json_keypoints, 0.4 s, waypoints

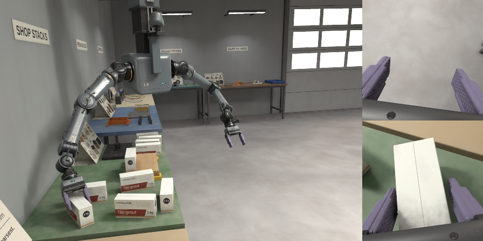R 524 -693 69, 66 3 -75, 5 -100 0, 75. L 491 367 110, 60 -12 -79, -20 -98 0, 94. Base. Camera 1699 -981 688, -79 58 -22, 60 80 -4
{"right": {"points": [445.0, -696.5, 158.9, 522.0, -645.4, 68.8, 526.5, -740.1, 68.9]}, "left": {"points": [418.2, 381.6, 204.1, 479.5, 311.3, 109.6, 501.8, 423.1, 109.6]}, "base": [0.0, 0.0, 0.000]}

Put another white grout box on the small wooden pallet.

{"right": {"points": [444.7, -695.8, 156.9, 522.3, -657.7, 66.7, 525.5, -727.0, 66.9]}, "left": {"points": [418.3, 381.5, 204.1, 479.6, 311.1, 109.5, 501.8, 422.9, 109.5]}}
